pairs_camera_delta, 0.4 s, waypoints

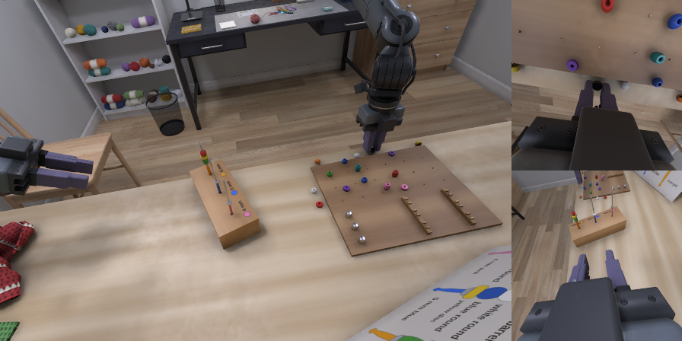R -325 7 497, 88 18 44, 22 67 -71, 30. L 316 -68 719, 11 71 70, -98 18 -4, 16. Base. Camera 512, -10 -70 -70

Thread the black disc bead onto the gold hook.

R: position x=+0 y=+0 z=+0 | L: position x=-43 y=-42 z=-51 rotation rx=+0.0 ry=-0.3 rz=+0.3 grip=-16 | base forward=+0 left=+0 turn_left=+0.0
